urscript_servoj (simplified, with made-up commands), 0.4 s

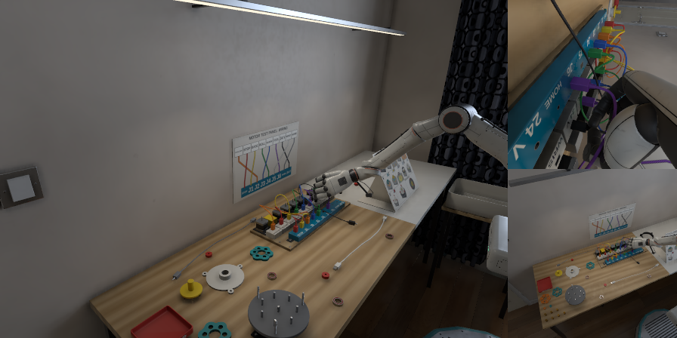R joints 13 56 82 -62 -53 -8, 878 -22 71, 83 -7 -55, 11 99 4, 0, tips 21 56 154, 27 76 156, 9 61 92, -14 59 82, -31 59 75. Torso joints 536. Base. Camera 284 1260 717, 57 -75 -35, -80 -61 1
servoj([0.2266, 0.9830, 1.4372, -1.0822, -0.9254, -0.1403])
rq_move(255)
set_thumb([0.021, 0.056, 0.154])
set_index([0.027, 0.076, 0.156])
set_middle([0.009, 0.061, 0.092])
set_ring([-0.014, 0.059, 0.082])
set_little([-0.031, 0.059, 0.075])
set_torso([0.536])
set_base([0.000, 0.000, 0.0000])

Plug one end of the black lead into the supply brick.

servoj([0.2296, 0.9918, 1.4362, -1.0875, -0.9226, -0.1417])
set_thumb([0.026, 0.066, 0.148])
set_index([0.029, 0.065, 0.149])
set_middle([0.009, 0.063, 0.092])
set_ring([-0.015, 0.059, 0.082])
set_little([-0.030, 0.058, 0.075])
set_torso([0.535])
set_base([0.000, 0.000, -0.0002])
